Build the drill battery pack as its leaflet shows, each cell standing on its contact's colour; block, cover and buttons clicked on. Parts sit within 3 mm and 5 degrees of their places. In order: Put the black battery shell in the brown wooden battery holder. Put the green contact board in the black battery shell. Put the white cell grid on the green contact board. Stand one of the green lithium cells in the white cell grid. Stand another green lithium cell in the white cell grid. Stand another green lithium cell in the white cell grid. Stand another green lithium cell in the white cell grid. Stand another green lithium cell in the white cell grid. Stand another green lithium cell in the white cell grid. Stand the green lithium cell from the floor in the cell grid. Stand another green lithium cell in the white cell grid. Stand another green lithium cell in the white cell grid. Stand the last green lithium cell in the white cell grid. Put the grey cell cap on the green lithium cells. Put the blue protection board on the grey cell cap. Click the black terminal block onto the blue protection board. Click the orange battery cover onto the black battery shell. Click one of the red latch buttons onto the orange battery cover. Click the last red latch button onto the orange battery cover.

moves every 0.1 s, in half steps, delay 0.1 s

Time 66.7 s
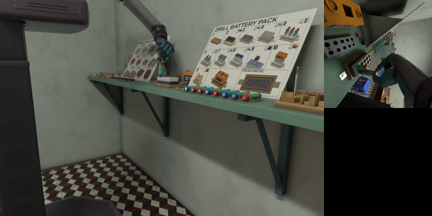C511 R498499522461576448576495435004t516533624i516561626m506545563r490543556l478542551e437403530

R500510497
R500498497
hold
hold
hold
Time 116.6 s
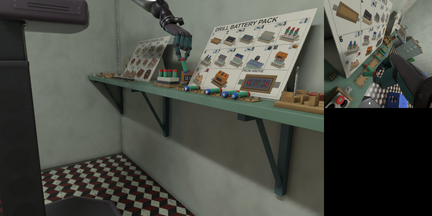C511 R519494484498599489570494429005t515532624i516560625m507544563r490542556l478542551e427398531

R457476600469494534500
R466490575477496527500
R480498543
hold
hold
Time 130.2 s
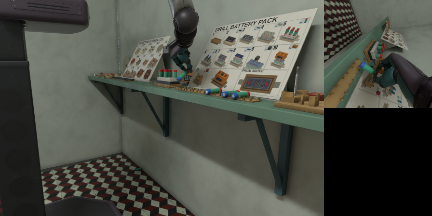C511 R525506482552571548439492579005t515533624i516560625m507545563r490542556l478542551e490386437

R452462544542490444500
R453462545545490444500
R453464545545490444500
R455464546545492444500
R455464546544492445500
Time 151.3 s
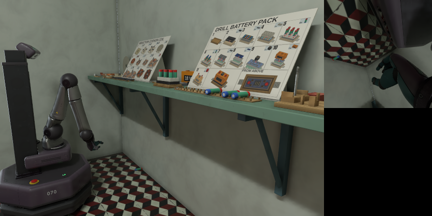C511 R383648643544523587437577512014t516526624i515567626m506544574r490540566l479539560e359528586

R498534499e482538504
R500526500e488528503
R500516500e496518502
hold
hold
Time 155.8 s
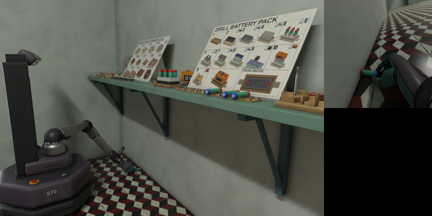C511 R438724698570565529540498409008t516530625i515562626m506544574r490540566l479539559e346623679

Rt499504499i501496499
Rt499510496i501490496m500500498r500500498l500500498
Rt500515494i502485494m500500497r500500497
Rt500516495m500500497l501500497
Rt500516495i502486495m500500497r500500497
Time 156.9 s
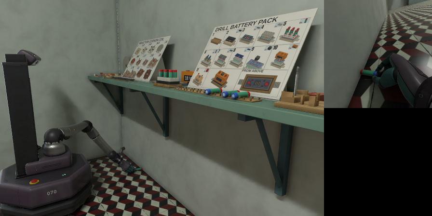C511 R438724698570565530541498409005t516531624i516559625m507544567r491540559l479540553e346623679

R482478491m500500497r500501498l500501498
R470464483510508503500
R461454478527518508500t501511497i502490497m500501497l500501499
R456454472542528514500t501507498i501494498r499502499l499501499
R452454471551532519500t501508498i501493498m499500500l500501500
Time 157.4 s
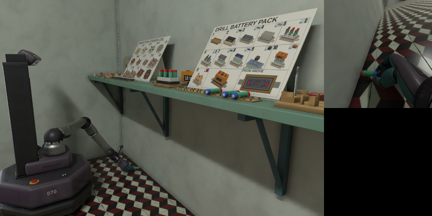C511 R433719695570564531535507407006t515531624i516559625m507545563r491541557l479541551e343616680

R453454469554536521500t501510498i501491497
R450454470557538521500t502511497i502489496
R450454470557538521500t502513497i502487496e495400476
R450454470555538520500t502514495i502486495m501500499
R450454470555540520500t501516495i502485495
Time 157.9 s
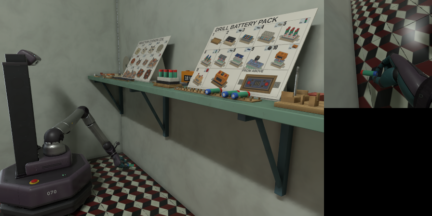C511 R422709689571559538506549413006t516532624i516560625m506545563r490543556l478542551e341593677

R450454470555540520500
R449454471555542517500
R451454473555542517500i503484494
R451456473554542515500t501513496i502487495
R451456473554544515500t501511497i502488496
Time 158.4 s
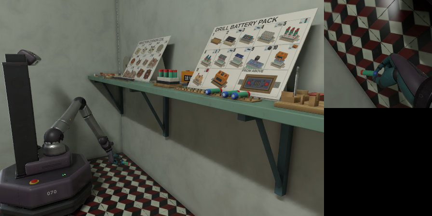C511 R411699683576552539475578443005t516532624i516560625m507545562r490543556l478542551e340575669

R451456473552544514500t501513496i502487495
R451454473552546514500t501514496i502485495
R451454473551546516500t502515495
R449454474551548516500i503485495
R449454474550548513500
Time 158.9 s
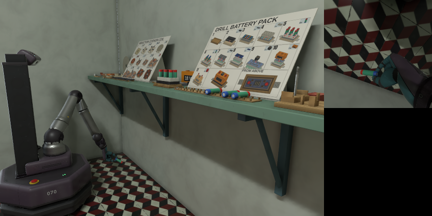C511 R401690677582547531454588489005t517532624i516560625m507545562r490543556l478542551e337561660

R449454474549548512500e482450451
R451454475549550512500e480452450
R451454475548550513500e481454448
R451454475546552512500
R451454475546552512500
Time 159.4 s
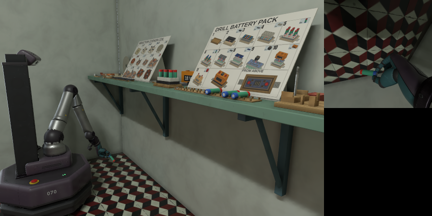C511 R390680671587547516451578539005t517532624i517560626m507545562r490543556l478542551e333550649

R454454475544554511500t500510497i501489496
R454454475544554511500t500508498i501490497
R455454476543554510500t500507498i500492497
R455456476543556510500m500500501
R457456477540558510500t500507498
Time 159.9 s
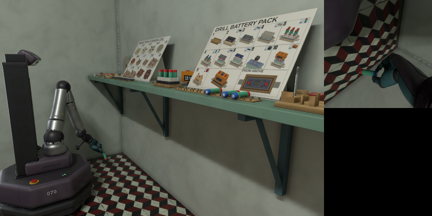C511 R380670665585552497469554578006t517531624i516560625m507545562r490543556l478542551e325542639

R459458479538558509500i501493498r500500501l500499501
R462462481538558509500m499500501
R468466483537560508500
R474470485535562507500
R478476489534562505500i501492498
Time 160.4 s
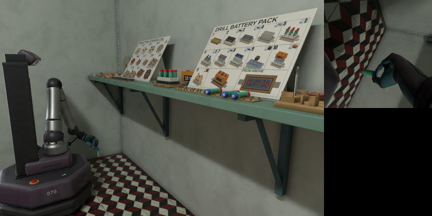C511 R371662660576562478505527596006t517531624i516560625m506545564r490542557l478541552e315536627

R486482492531564506500
R491488496529564505500
R497492498529566505500
R500494500528566503500
R504496501525562504500
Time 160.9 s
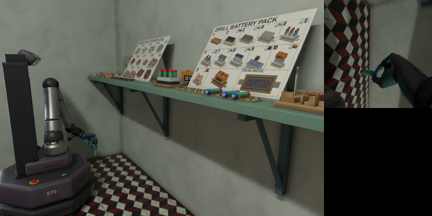C511 R368659658558571461550506587006t517531624i516560626m506545564r490542557l478541552e311536625

R504498501522554504500
R503498500516540502500
hold
hold
hold
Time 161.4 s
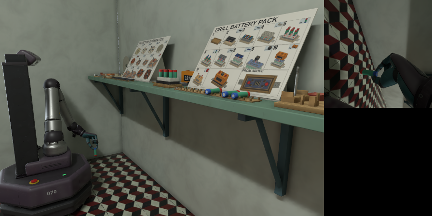C511 R368659658544578455574497567006t517531624i516560626m506545564r490542557l478541552e311537628

hold
R500500500500500500500
hold
R500496500
R500490500e503490500
R500482500e503482500
R500474500e500474503
R501466498t499507499e499466502
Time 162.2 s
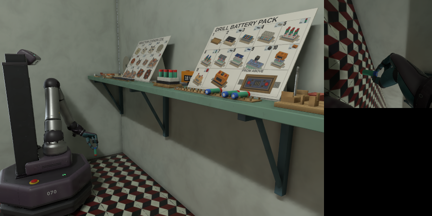C511 R368658658544578454574497567006t517531624i516560626m506545564r490542557l478541552e311536628

R501458498e499458502
R501450498e500452500
R500444500e502446494
R500436500e505442486
R498438499e504444488
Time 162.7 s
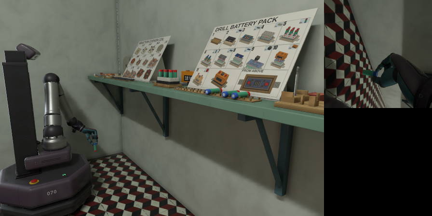C511 R368649658544578454574497567006t516531625i516560626m506545564r490542557l478541552e311527628

R498444499e501446496
R498446499e500448500
R501448498e499448502
R501446498e500448500
R501448498e500448500
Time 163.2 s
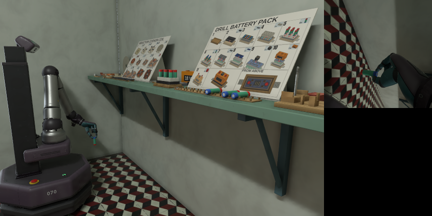C511 R368636658544578454574497567006t516531625i516560626m506545564r490542557l478541552e312515626

R500450500e499450502
R500452500e500452503
R500452500e500452503
R500448500e501450498
R500448500e500448497
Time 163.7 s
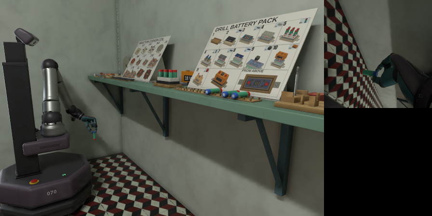C511 R368625658544578454574497567006t516531625i516560626m506545564r490542557l478541552e312504626

R500448500e500450497
R501452498e498452503
R500450497e500450500
R500448497e500450500
R498448499e500448500
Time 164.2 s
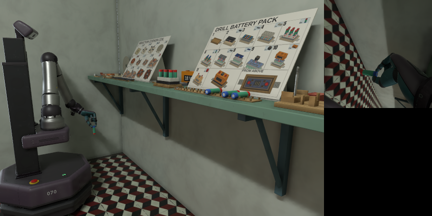C511 R368614658544578454574497567006t516531625i516560626m506545564r490542557l478541552e312493626

R500448500e499450502
R500450500e500450503
R501450498e499450502
R501450498e499450502
R501450498e499450502
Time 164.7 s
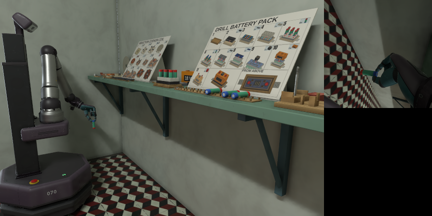C511 R368603658544578454574497567006t516531625i516560626m506545564r490542557l478541552e312482626

R500448500e501448498
R500448500e501450498
R500450500e500450500
R500452497e499452502
R500450497t501507498i501493498e500450500
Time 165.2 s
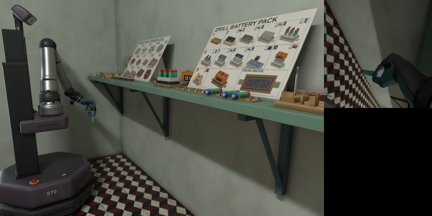C511 R368593658544578454574497567006t516531625i516560626m506545564r490542557l478541552e312472626

R500450497e499450502
R500446500e500448500
R500448500e499448502
R500448500e499448502
R501448498e499450502
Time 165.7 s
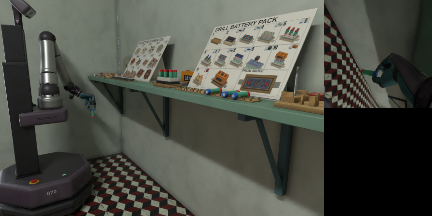C511 R368582658544578454574497567006t517531625i516560626m506545564r490542557l478541552e312461626

R501448498e499448502
R500448497e500448500
R500448497e500448500
R500448497e500448500
R500448500e499448502
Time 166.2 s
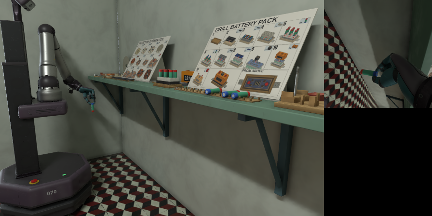C511 R368571658544578454574497567006t517531625i516560626m506545564r490542557l478541552e312450626

R500452500e498450506
R500458500e495456514
R501466498e495464514
R501476498e496474509
R501484498e498484503
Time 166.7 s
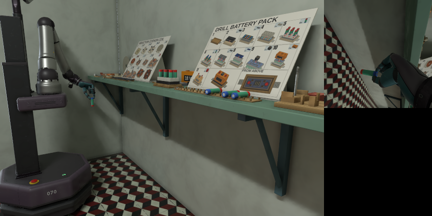C511 R368561658544578454574497567006t517531625i516560626m506545564r490542557l478541552e311439628

hold
hold
hold
hold
R498496499
R498490499e501492498
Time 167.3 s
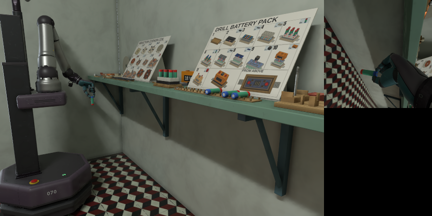C511 R368559658544578454574497567006t517531625i516560626m506545564r490542557l478541552e311437628

R498482499e500482500
R501474498e502474501
R501466498e499466502
R501458498e499458502
R500450497e501450498
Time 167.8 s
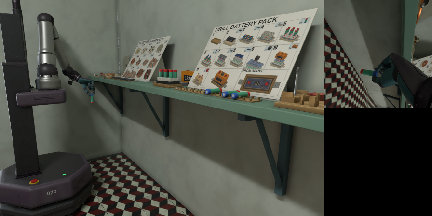C511 R368554658544578454574497567006t517531625i516560626m506545564r490542557l478541552e311434628

R500442497e503446492
R500436497e506442485
R500440500e503444490
R500446500e501448496
R501450498e500450500
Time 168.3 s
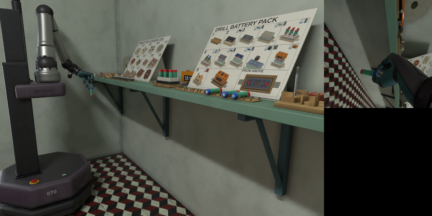C511 R368542658543578455574497567006t517531625i516560626m506545564r490542557l478541552e312422626

R500448497e500450500
R500446497e500448500
R500446497e500448500
R501448498e499450502
R501448498e500448500
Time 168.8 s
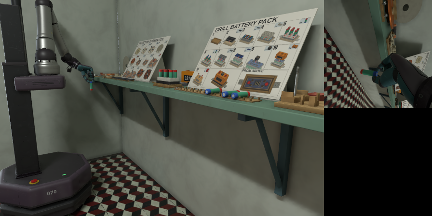C511 R368531658544578454574497567006t517531625i516560626m506545564r490542557l478541552e312411626

R501448498e499450502
R500446500e501448498
R498446499e501448498
R500448497e500448500
R500450497e498450503
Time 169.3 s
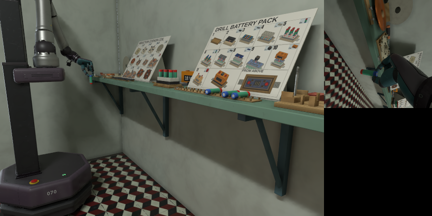C511 R368520658544578455574497567006t517531625i516560626m506545564r490542557l478541552e312400626

R501450498e498450503
R501450498e499450502
R501450498e500450500
R500450497e500450500
R500450497e499450502
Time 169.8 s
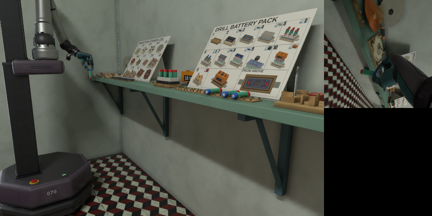C511 R368509658544578454574497567006t517531625i516560626m506545564r490542557l478541552e312389626

R500446497e501448498
R501448498e500448500
R501450498e499450502
R501448498e500450500
R498450499e499450502
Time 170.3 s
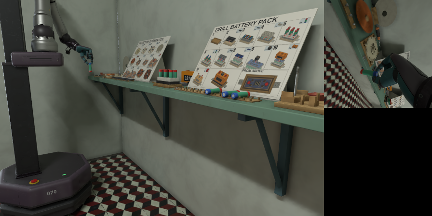C511 R368498658543578454574497567006t517531625i516560626m506545564r490542557l478541552e312378626

R498448499e500448500
R500448497e499450502
R501448498e499448502
R501446498e500448500
R501446498e500448500
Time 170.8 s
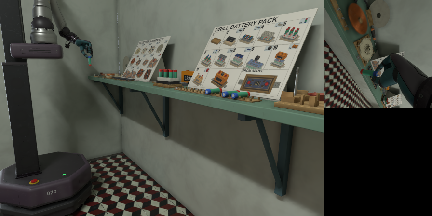C511 R368487658544578454574497567006t517531625i516560626m506545564r490542557l478541552e312367626

R500448497t499507498e500448500
R500448497e500448500
R500450497e499450502
R501450498e499450502
R501452498e498452503
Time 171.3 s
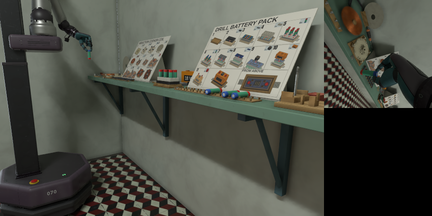C511 R368476658544578454574497567006t516531625i516560626m506545564r490542557l478541552e312356626

R500454497e498454506
R500462497e494456515
R500470497e495466514
R501480498e497478508
R501488498e500488500
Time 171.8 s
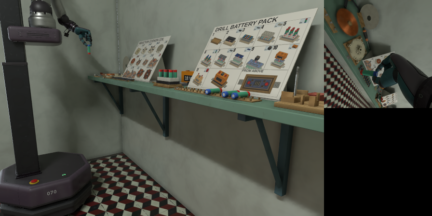C511 R368468658543578454574497567006t516531625i516560626m506545564r490542557l478541552e311346628

Re501494498
hold
Rt501508498
R500498497
hold
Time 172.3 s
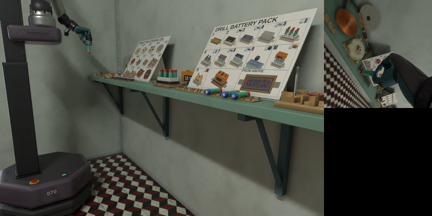C511 R368467658544578454574497567006t516531625i516560626m506545564r490542557l478541552e311345629

hold
hold
B500496500
B500489500
B500481500
B499475500
